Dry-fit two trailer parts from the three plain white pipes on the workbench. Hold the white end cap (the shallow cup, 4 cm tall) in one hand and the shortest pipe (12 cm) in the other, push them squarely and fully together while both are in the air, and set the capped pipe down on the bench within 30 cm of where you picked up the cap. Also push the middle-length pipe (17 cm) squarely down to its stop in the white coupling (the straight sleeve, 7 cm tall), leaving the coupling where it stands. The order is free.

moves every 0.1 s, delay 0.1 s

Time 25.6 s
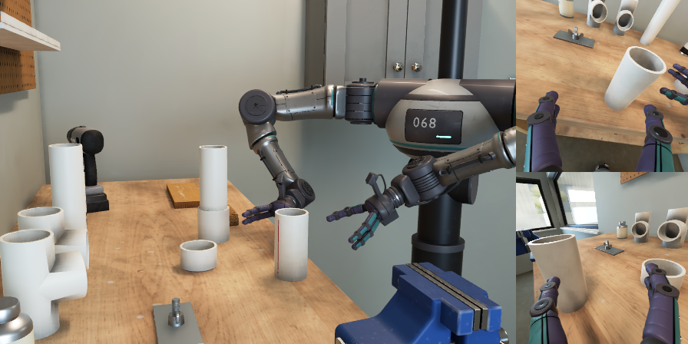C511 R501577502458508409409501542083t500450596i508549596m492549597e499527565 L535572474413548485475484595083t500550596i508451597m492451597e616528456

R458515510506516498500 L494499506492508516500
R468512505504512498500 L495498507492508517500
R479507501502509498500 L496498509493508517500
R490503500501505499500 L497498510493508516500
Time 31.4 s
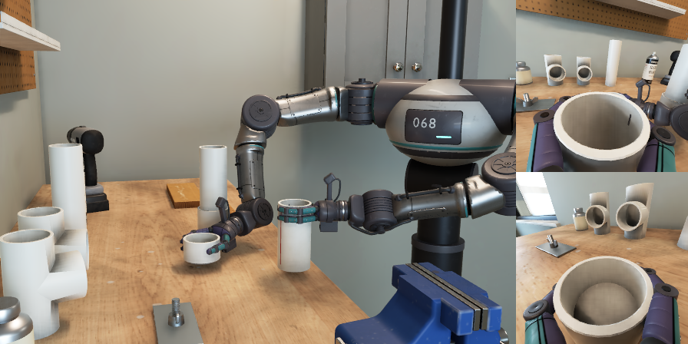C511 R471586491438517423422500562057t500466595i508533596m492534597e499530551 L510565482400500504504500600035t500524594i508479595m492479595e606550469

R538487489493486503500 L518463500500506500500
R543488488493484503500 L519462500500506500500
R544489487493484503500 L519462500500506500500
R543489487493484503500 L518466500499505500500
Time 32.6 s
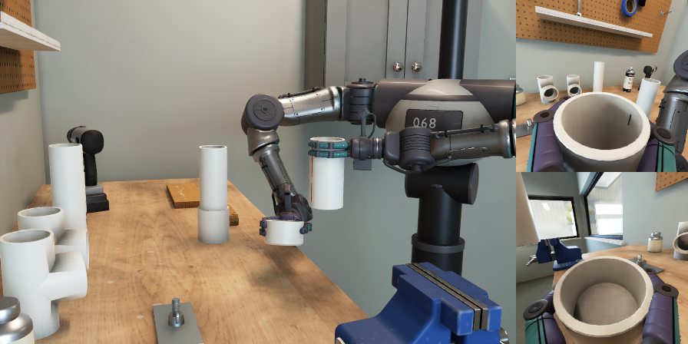C511 R510574480482494402402500518057t500466595i508533596m492534596e501529545 L523537482402500518518500598035t500525594i508479595m492479595e617527455

R500500500 L488502504
L476504507
R500500501499500500500 L470505509
R500500501 L471505509
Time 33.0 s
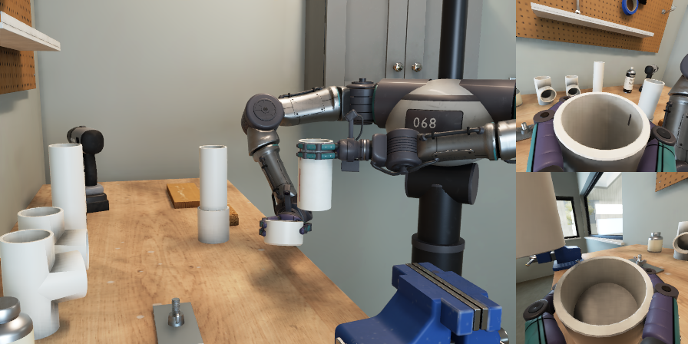C511 R510574479482494402402500518057t500466595i508533596m492534596e501529544 L518538483402500518518500598035t500525594i508479595m492479595e612528458

L474507508
L478510506
L486511503
L494510499
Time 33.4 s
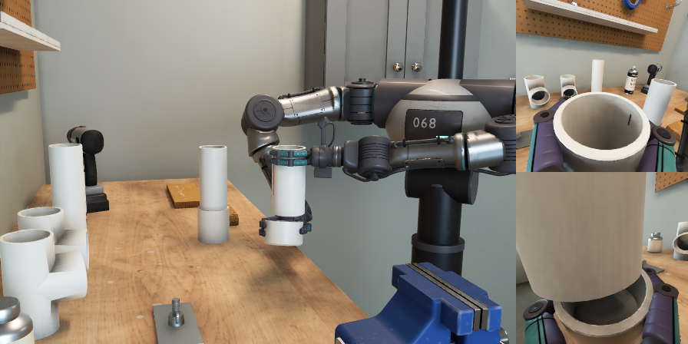C511 R510575480482493402402500518057t500466595i508533596m492534596e501530544 L506542487402500518518500598035t500525594i508479595m492479595e602533464

L498505496
L499501495
L499498495
L500499495
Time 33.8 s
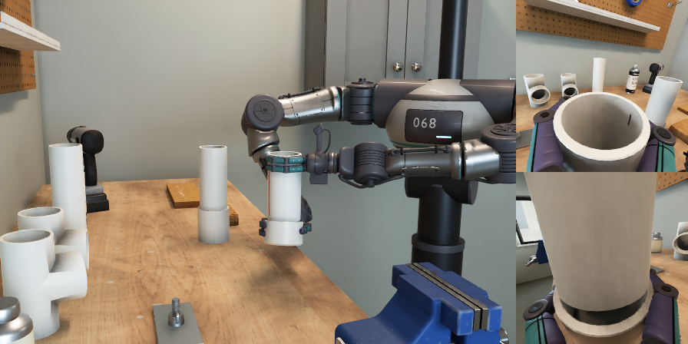C511 R510575480482493402402500518057t500466595i508533596m492534596e501530544 L505544485402500518518500598035t500525594i508479595m492479595e601538466

R501500500501500500500e499500504 L500501495
R501500500503500499500 L500504497
R500500502507500499500 L500506499
R500499502511500498500 L500507500
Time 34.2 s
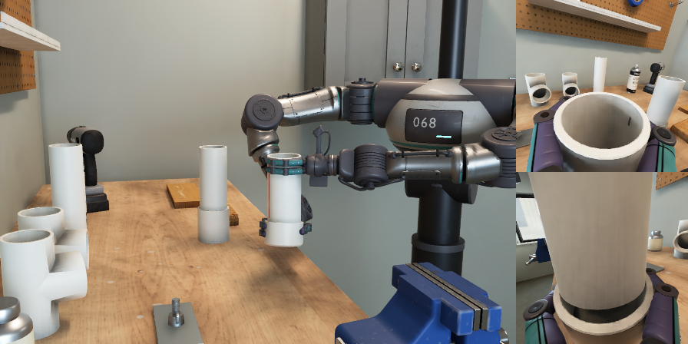C511 R510575479482496402402500518057t500466595i508533596m492534596e501529545 L505545484402500518518499598035t500525594i508479595m492479595e601539467

R501499502514500497500 L501506501
R501500503515500497500 L501505502
R501500502510500499500 L501503502
hold
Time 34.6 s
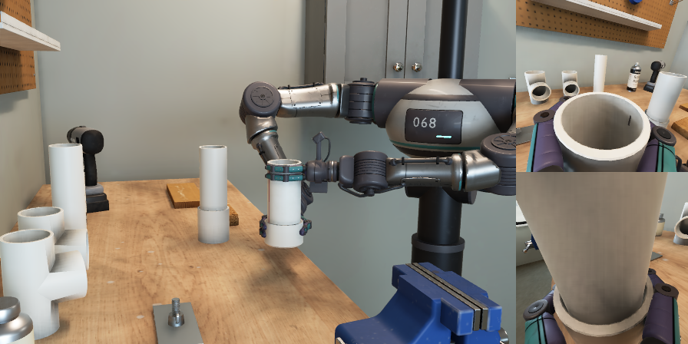C511 R510575480482516403402500518057t500466595i508533596m492534596e499523548 L505548484402500518518500598034t500525594i508479595m492479595e602542468

hold
hold
R500500501 L500504500
L500509501
L500511501
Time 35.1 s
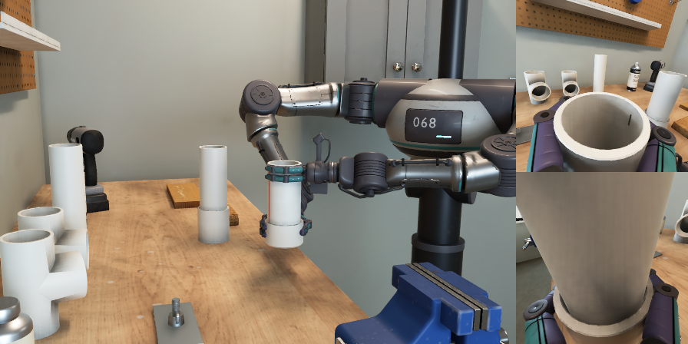C511 R510575480482517403402500518057t500466595i508533596m492534596e499522548 L505549484402500518518500598034t500525594i508479595m492479595e602544468

L501511501
L501512500
L500511500
L500507500
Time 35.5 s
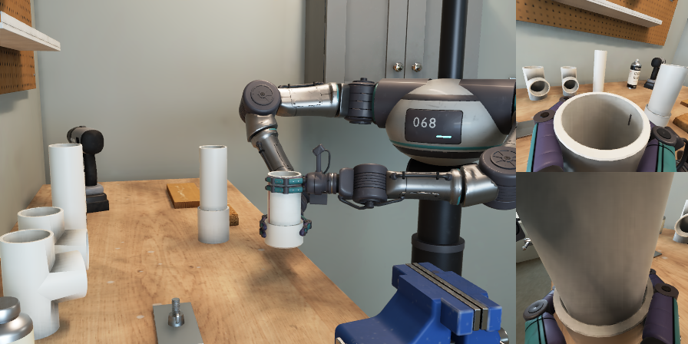C511 R510575480482517403402500518057t500466595i508533596m492534596e499522548 L505554485402500518518500598034t500525594i508479595m492479595e602550472

hold
hold
hold
R500497500500500500500 Lt500481495i500515496m500515496
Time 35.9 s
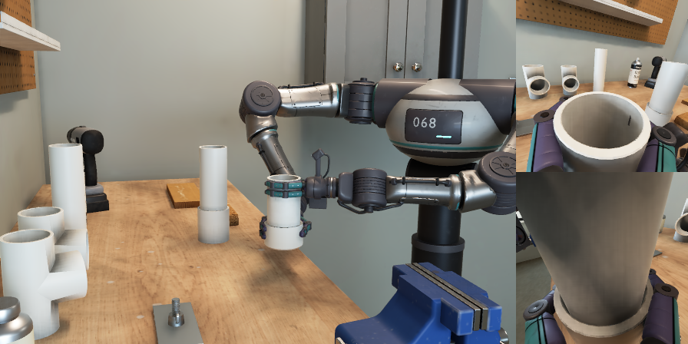C511 R510576480482517403402500518057t500466595i508533596m492534597e499523548 L505555484402500518518500598034t500525594i508479595m492479595e602552473

R500498500 L501500501t500501500i500501500m500501500
L501499501i500499500m500499500
L502498500
L502498500t500498500
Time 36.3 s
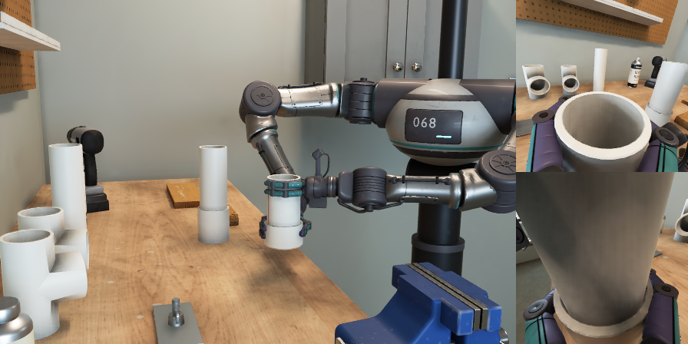C511 R510576480482517403402500518057t500466595i508533596m492534596e499523548 L505555484402501518518500598040t500528594i508477595m492477595e602551472

Lt500499500i500499500m500499500
L501499501t500503500i500496500m500496500
Lt500508501i500489501m500489501
L501499500t500512501i500484501m500484501
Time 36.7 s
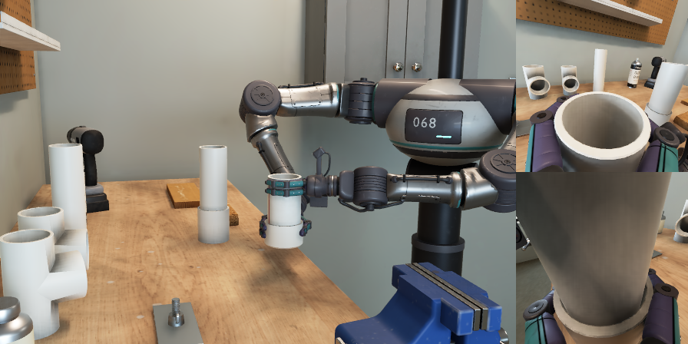C511 R510575480482517403402500518057t500466595i508533596m492534596e499522548 L505554484402501518518500598043t500529594i508475595m492475595e603550472

R501500500 L503499499t500514501i500485501m500485501
R501502500500499500500 L507499499t500511501i500488500m500488500
R500505500500498500500 L513499498t500510501i500490500m500490500
R500512499500496500500 L524500496t500506500i500492500m500492500
